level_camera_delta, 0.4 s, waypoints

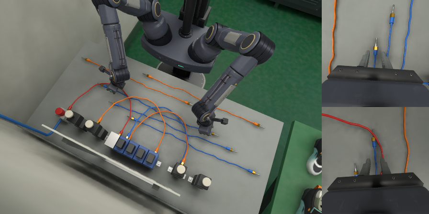R -259 1014 492, -36 92 15, 40 0 92, 29. L 256 1014 249, 36 92 -14, -37 0 -93, 34. Base. Camera 1060, 0 94 35, 100 0 0

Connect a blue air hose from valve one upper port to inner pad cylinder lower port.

R486523507500501500495 L501525499500499500494 B500500500
